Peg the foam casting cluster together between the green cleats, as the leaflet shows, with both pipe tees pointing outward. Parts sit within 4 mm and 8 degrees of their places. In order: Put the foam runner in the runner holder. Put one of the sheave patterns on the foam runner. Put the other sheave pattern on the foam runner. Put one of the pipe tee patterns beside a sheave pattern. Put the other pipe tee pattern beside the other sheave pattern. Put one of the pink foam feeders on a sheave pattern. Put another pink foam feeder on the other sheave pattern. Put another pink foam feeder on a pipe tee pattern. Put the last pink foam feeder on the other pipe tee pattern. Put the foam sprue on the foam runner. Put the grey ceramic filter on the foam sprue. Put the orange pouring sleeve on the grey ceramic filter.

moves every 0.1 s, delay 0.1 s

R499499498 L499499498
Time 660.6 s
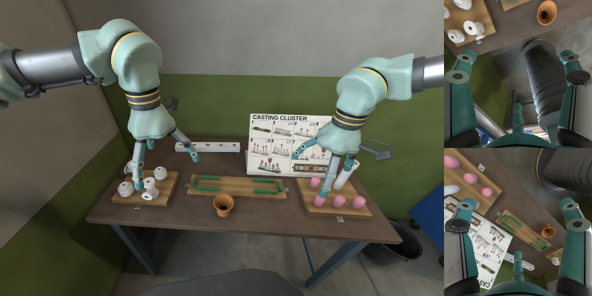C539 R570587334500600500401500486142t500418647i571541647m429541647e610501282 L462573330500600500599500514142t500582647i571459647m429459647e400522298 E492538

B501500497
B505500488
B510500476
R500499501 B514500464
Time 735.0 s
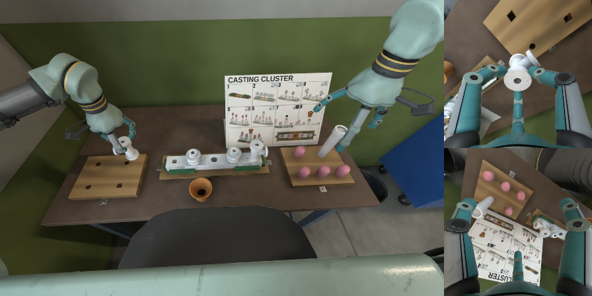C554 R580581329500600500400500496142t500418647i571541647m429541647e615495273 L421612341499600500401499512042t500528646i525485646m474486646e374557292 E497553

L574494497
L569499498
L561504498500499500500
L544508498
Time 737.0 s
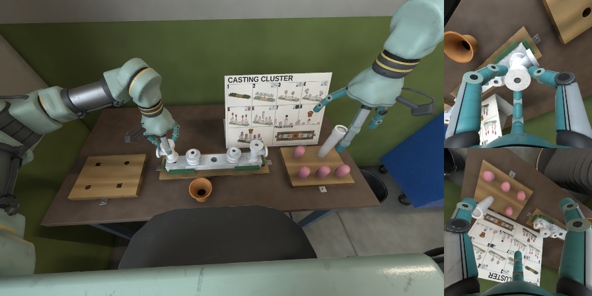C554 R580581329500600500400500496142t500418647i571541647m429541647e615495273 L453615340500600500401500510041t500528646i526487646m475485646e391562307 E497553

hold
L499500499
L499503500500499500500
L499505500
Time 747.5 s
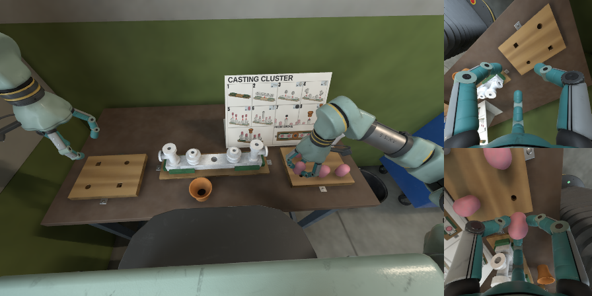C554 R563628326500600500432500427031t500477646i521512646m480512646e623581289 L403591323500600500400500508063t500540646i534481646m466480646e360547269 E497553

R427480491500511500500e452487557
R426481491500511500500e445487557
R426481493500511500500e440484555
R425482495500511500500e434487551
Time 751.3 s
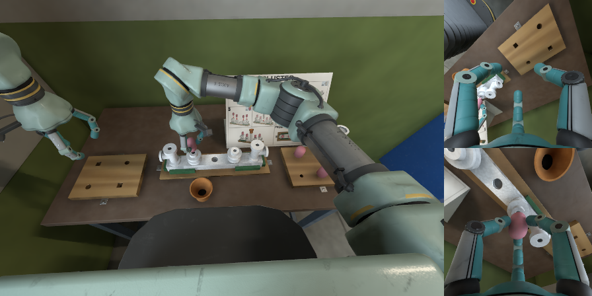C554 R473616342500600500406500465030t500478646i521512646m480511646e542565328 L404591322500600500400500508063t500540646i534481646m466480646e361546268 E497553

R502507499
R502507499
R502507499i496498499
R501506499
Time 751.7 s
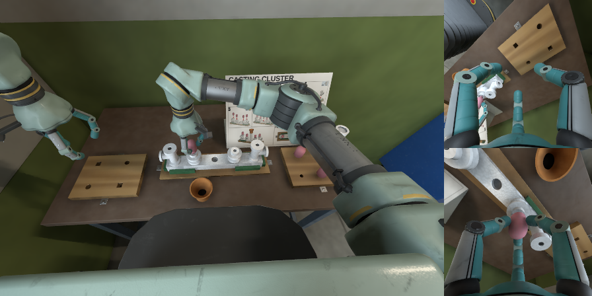C554 R473619342500600500406500465030t500478646i521512646m480511646e542566327 L404591322500600500400500508063t500540646i534481646m466480646e361546268 E497553

R501505499
hold
hold
hold
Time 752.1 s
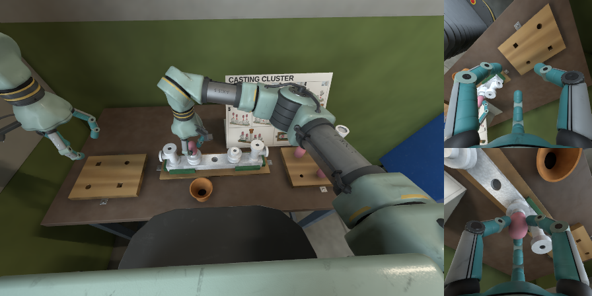C554 R473620342500600500406500465030t500478646i521512646m480511646e542567327 L404591322500600500400500508063t500540646i534481646m466480646e361546268 E497553

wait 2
Rt500501499i498499499m502499499
Rt500499500i500500501m500500501
Rt500498500i501501500m499501500
Rt500497500i503502500m497502500
Rt500496500i504502499m496502499
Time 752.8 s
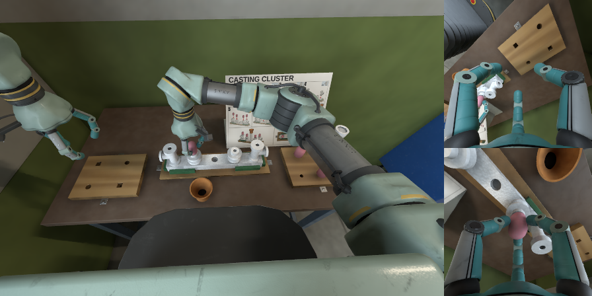C554 R473621342500600500406500466033t500476646i521512646m480512646e542567327 L404591322500600500400500508063t500540646i534481646m466480646e361546268 E497553

Rt500492500i507504500m493504500
Rt500493501m493504501
Rt500495501
Rt500497501
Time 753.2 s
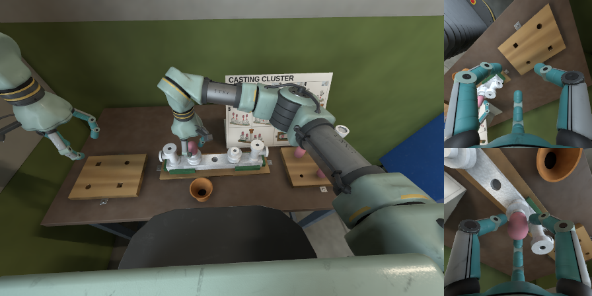C554 R473621342500600500406500465048t500468646i528516646m473516646e542567327 L404591322500600500400500508063t500540646i534481646m466480646e361546268 E497553

hold
Rt500499500
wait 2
R501493498
R502485498
R506473497
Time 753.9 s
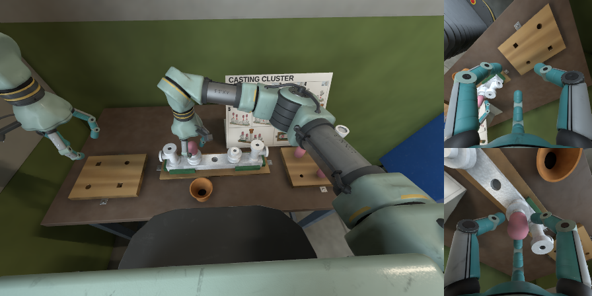C554 R473620342500600500406500466051t500466647i529517646m471517647e542567327 L404591322500600500400500508063t500540646i534481646m466480646e361546268 E497553

R514463495
R530463489500498500500
R546469484500496500500
R559482480499494500500
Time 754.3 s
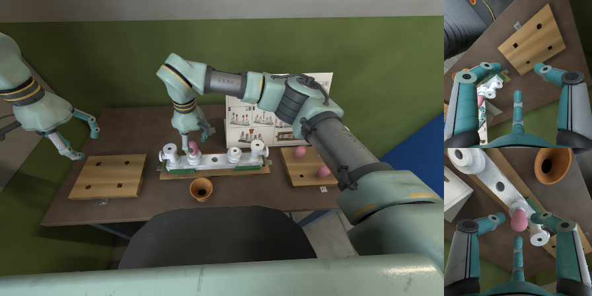C554 R478610340500600501406500465051t500466647i529517646m471517647e550560329 L404591322500600500400500508063t500540646i534481646m466480646e361546268 E497553

R566493478499493500500e561502498
R569503476499493500500e566510493
R570509475500493499500e566512489
R569511476500493499500
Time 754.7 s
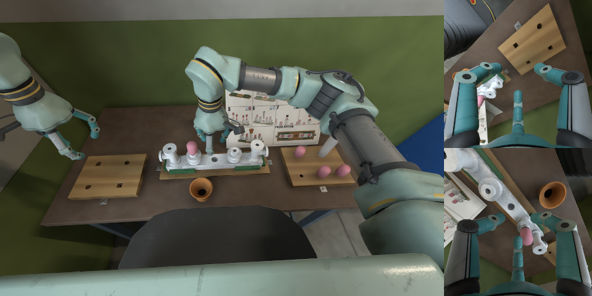C554 R495608335499600500409500459051t500466647i529517646m471517647e565560328 L404591322500600500400500508063t500540646i534481646m466480646e361546268 E497553

R570513477500493499500
R570513480499493500500
R571513482499493500500
R572513485499493500500
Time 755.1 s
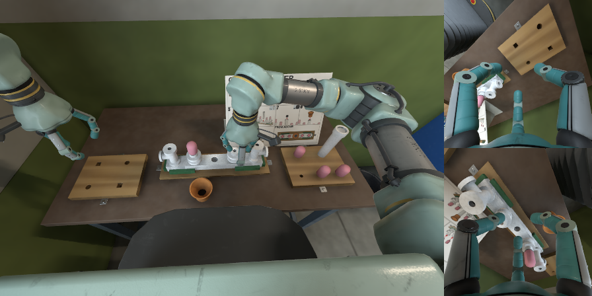C554 R519612327500600501413500451051t500466647i529517646m471517647e591565320 L403591322500600500400500508063t500540646i534481646m466480646e360547268 E497553

R572513488500493500500
R572514490500493499500
R572514493500493499500
R573514496500493499500
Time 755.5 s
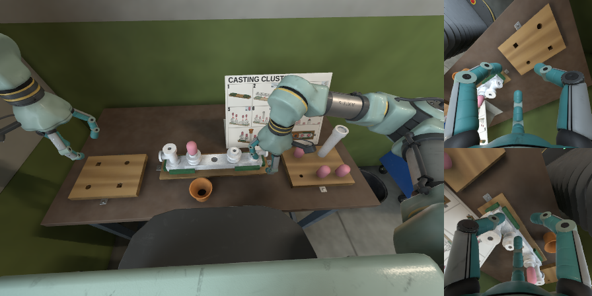C554 R541617324500600500417500445051t500466647i529517646m471517647e612565307 L403591322500600500400500508063t500540646i534481646m466480646e360547268 E497553

R573513499500493500500
R573513501500493500500
R573513504500493500500
R573513506500493500500
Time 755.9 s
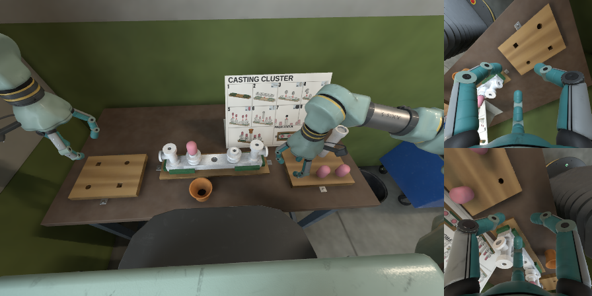C554 R563621323499600500421500439051t500466647i529517646m471517647e628563289 L403591322500600500400500508063t500540646i534481646m466480646e360547268 E497553

R572513508500493499500
R568512508500494499500
R561511508501495499500
R546508505500496500500
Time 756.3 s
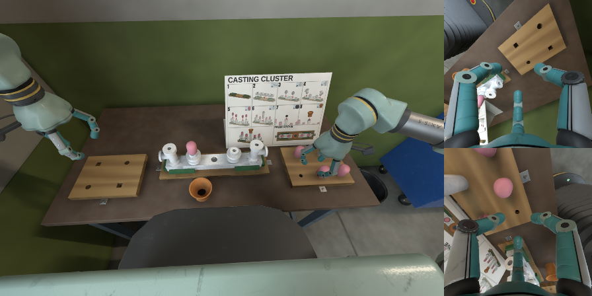C554 R585626326500600500426500433051t500466647i529517646m471517647e636561275 L403591322500600500400500508063t500540646i534481646m466480646e360547269 E497553

R531505504
R518502502
R510501501
R506500500501499499500
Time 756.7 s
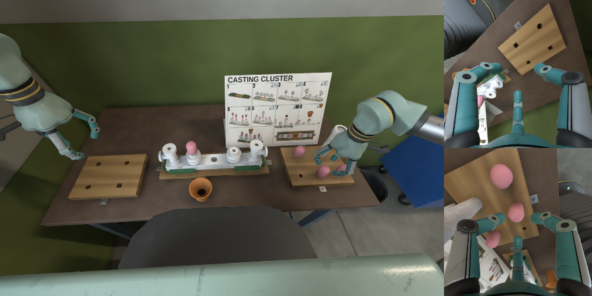C554 R595628328499600500428499431051t500466647i529517646m471517647e637560271 L403591323500600500400500508063t500540646i534481646m466480646e360547269 E497553

hold
hold
R500499499500500500500
hold
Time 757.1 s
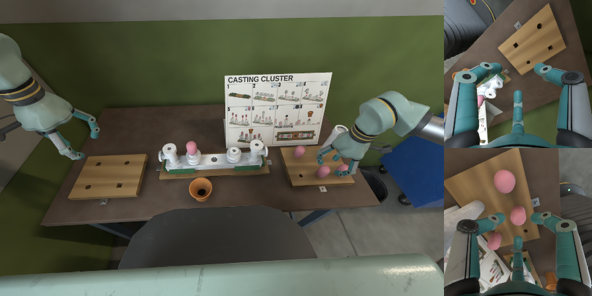C554 R596628328500600500428500430051t500466647i529517646m471517647e638560271 L403591323500600500400500508063t500540646i534481646m466480646e360547269 E497553

hold
hold
R500498499
hold
R499498499
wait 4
R499504499
R499511499
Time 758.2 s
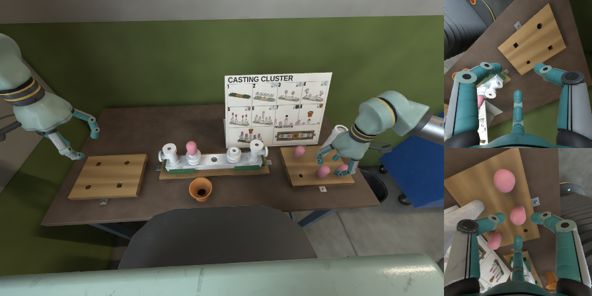C554 R596628328500600500428500430051t500466647i529517646m471517647e638560271 L403591322500600500400500508063t500540646i534481646m466480646e360547269 E497553

R499521499
R499528499t500505500i497498501m504498500
R498528499t500508500i494496501m506496500
R498523499t500504499i496497499m505497499
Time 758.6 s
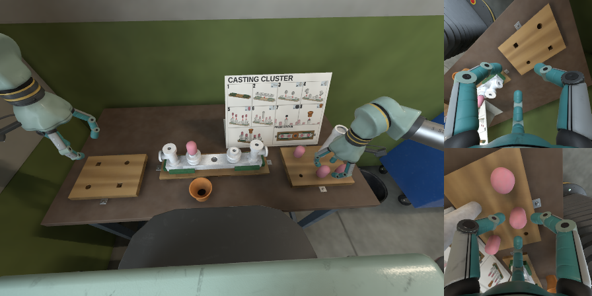C554 R596635328500600500428500430047t500469647i528516647m473516647e637563272 L403591323500600500400500508063t500540646i534481646m466480646e360547269 E497553

R499515499t500503500i497499500m502499500
Rt500505500i495498500m504498500
Rt500504500i496498500
Rt500501500i499499500m501499500
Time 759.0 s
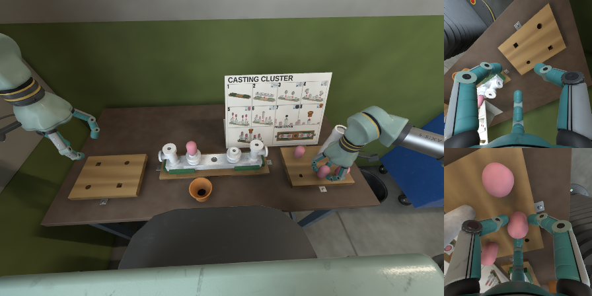C554 R595640328500600500428500430036t500475647i522513647m477513646e636565272 L403591322500600500400500508063t500540646i534481646m466480646e360547269 E497553

Rt500504499i495497498m505497498
Rt500505498i494497497
Ri494496498m506497498
hold
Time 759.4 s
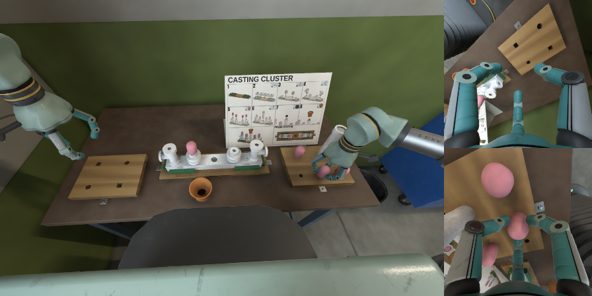C554 R595640328500600500428500430032t500476646i521512646m479512646e637565272 L403591322500600500400500508063t500540646i534481646m466480646e360547269 E497553

R500497499m506497498
R500492499
R499485499m505497498
R493477499
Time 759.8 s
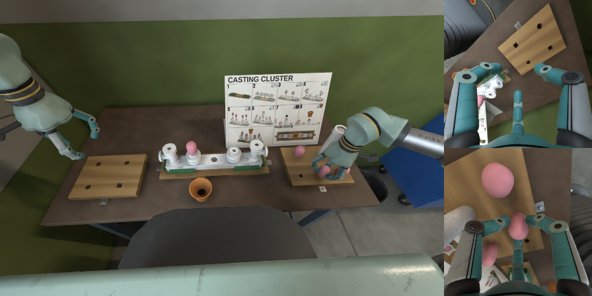C554 R595639328500600500428500430031t500477646i521511646m480512646e637564272 L403591322500600500400500508063t500540646i534481646m466480646e360547269 E497553

R485471498
R468469498
R452469497
R439471497e480497540
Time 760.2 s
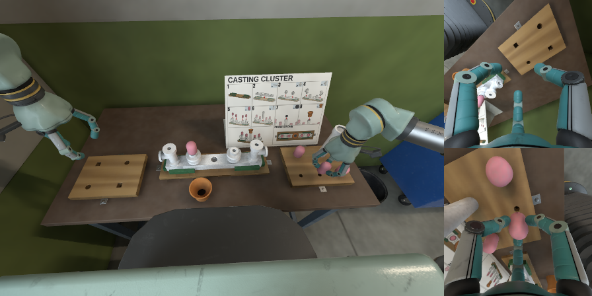C553 R590631328500600500428500431031t500477646i520511646m480512646e635563276 L403591323500600500400500508063t500540646i534481646m466480646e360547269 E497553

R432474496e473500547
R429476496i495499498e467500552
R428478496
R428479496
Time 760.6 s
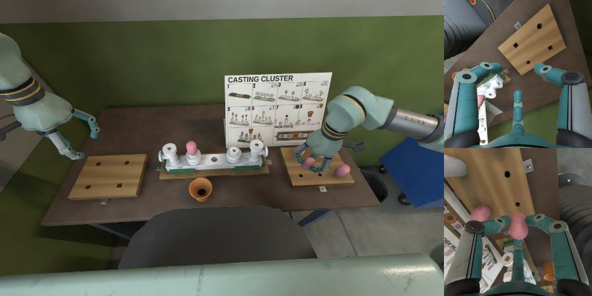C554 R569623327500600500428500430030t500477646i520511646m480512646e627563291 L403591323500600500400500508063t500540646i534481646m466480646e360547269 E497553

R427479497
R427479499
R427479502
R428479506
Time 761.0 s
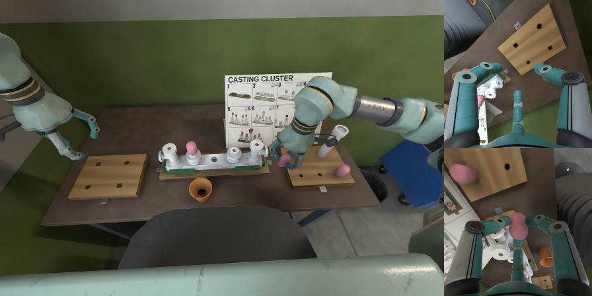C554 R546617327500600500428500430030t500477646i519512646m480511646e611563308 L403591322500600500400500508063t500540646i534481646m466480646e360546268 E497553

R430479511
R435480521
R441483530
R451490535
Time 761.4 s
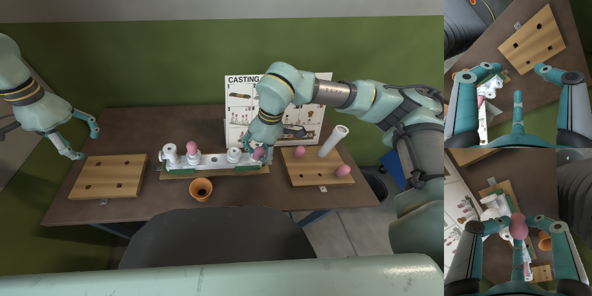C554 R525611332500600500428500430030t500477646i519512646m480511646e591560321 L403591322500600500400500508063t500540646i534481646m466480646e360546268 E497553

R462498535i497497498
R476505526
R487509515
R495509506
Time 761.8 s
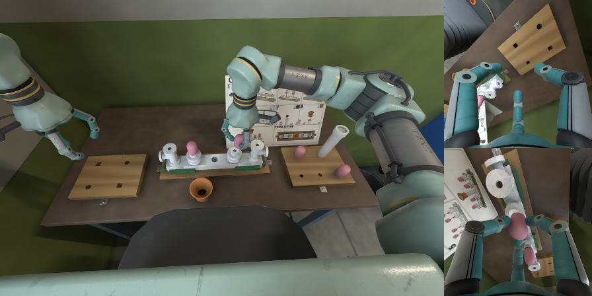C554 R513610342500600499428500430030t500477646i520511645m480511646e581559325 L403591322500600500400500508063t500540646i534481646m466480646e361546268 E497553

R499507502
hold
R500502500
hold
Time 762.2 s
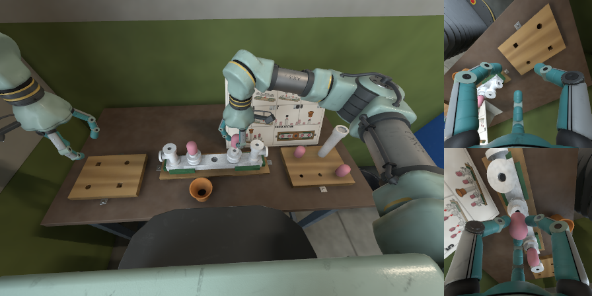C554 R512613343500600500428500430030t500477646i520511645m480511646e580560325 L403591322500600500400500508063t500540646i534481646m466480646e360546268 E497553

hold
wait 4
R502499499
R503499499i496499499m504496498
hold
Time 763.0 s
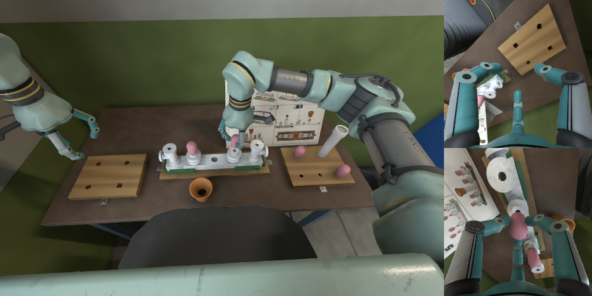C554 R512613344500600500428500430030t500477646i520511645m480511646e580560325 L403591322500600500400500508063t500540646i534481646m466480646e360546268 E497553

R502499498
Rt500502500i498499500m502498499
hold
hold
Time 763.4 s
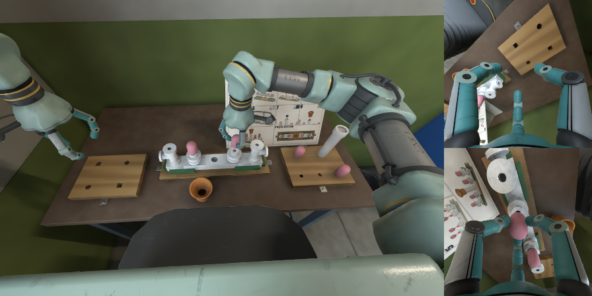C554 R512613343500600500428500430030t500477646i520512646m480511646e580560325 L403591322500600500400500508063t500540646i534481646m466480646e360546268 E497553

R501499499m503499499
R501501499
R500503500
R500505500
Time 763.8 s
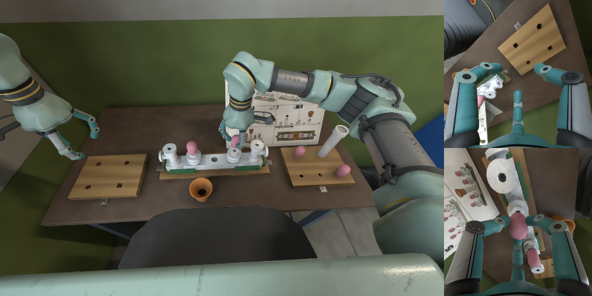C554 R512614344500600500428500430030t500477646i520512646m480511646e580561325 L403591322500600500400500508063t500540646i534481646m466480646e360546268 E497553

R500506499
R500507499
R500507499
R500507499
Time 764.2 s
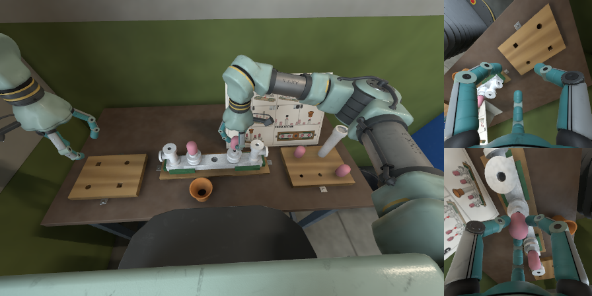C554 R512616344500600500428500430030t500477646i520512646m480511646e580562325 L403591322500600500400500508063t500540646i534481646m466480646e360546268 E497553

R500507499
R501507499
R501507499
R501507499
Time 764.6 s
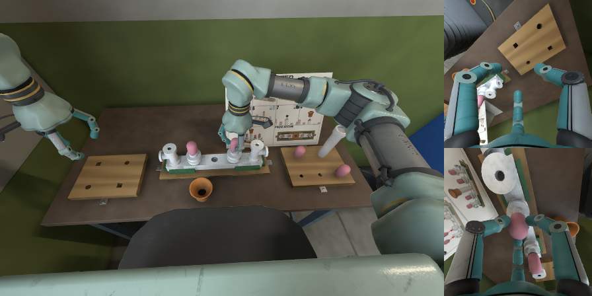C554 R512618344500600500428500430031t500477646i520512646m480511646e580564324 L403591322500600500400500508063t500540646i534481646m466480646e360546268 E497553

R501507499
R501506499
hold
hold
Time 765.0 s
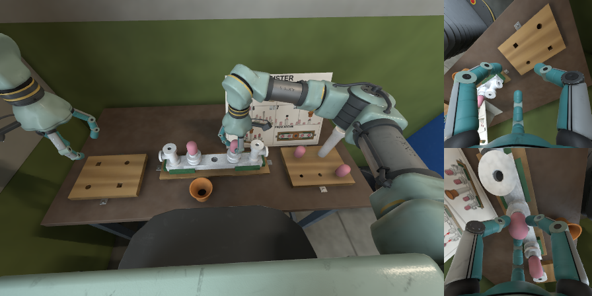C554 R512621344500600500428500430030t500477646i520512646m480511646e580565324 L403591322500600500400500508063t500540646i534481646m466480646e360546268 E497553

hold
Rt500501500i499499500m501499500
Rt500499500i500500501m501500500
Rt500498500i501501500m499501500
Rt500497500i502502500m497502500
Rt500496500i503502499m496502500
Rt500492500i507504500m493504500
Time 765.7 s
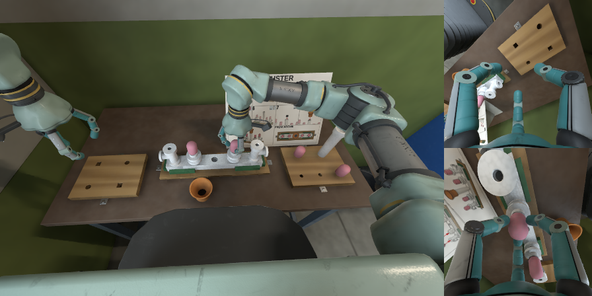C554 R512621344500600500428500430035t500474647i521513647m478512646e580565324 L403591322500600500400500508063t500540646i534481646m466480646e360546268 E497553

Rt500493500i507504500
Rt500495500
Rm497502501
hold
